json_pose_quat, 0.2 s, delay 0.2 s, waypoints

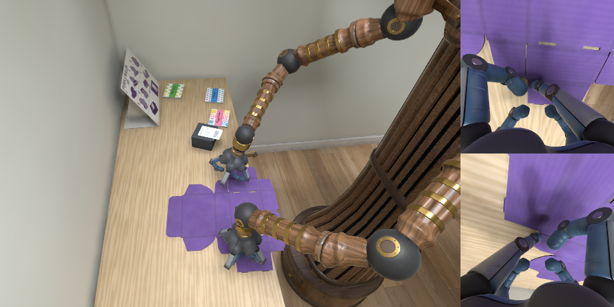R 679 -176 19, 24 0 -97, 48 87 12, 15, tips 0 0 179, 35 0 132, 0 35 132, -34 0 132. L 678 199 19, 0 0 -100, -70 -71 0, 12, tips 0 -3 177, 35 0 132, 0 -34 132, -34 0 132. Base. Camera 846 663 1107, -14 -67 -73, -99 16 5
{"right": {"position": [0.679, -0.176, 0.019], "rotation": [0.116, 0.253, 0.960, 0.031], "gripper": 0.015, "thumb": [0.000, 0.000, 0.179], "index": [0.035, 0.000, 0.132], "middle": [0.000, 0.035, 0.132], "ring": [-0.034, 0.000, 0.132]}, "left": {"position": [0.678, 0.199, 0.019], "rotation": [0.001, 0.926, -0.378, -0.001], "gripper": 0.012, "thumb": [0.000, -0.003, 0.177], "index": [0.035, 0.000, 0.132], "middle": [0.000, -0.034, 0.132], "ring": [-0.034, 0.000, 0.132]}, "base": [0.000, 0.000, 0.000]}

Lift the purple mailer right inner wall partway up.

{"right": {"position": [0.677, -0.175, 0.017], "rotation": [0.117, 0.252, 0.960, 0.032], "gripper": 0.017, "thumb": [0.000, -0.001, 0.178], "middle": [0.000, 0.034, 0.133]}, "left": {"position": [0.676, 0.199, 0.018], "rotation": [-0.002, 0.928, -0.374, -0.001], "gripper": 0.015, "thumb": [0.000, 0.001, 0.179], "ring": [-0.035, 0.000, 0.132]}}
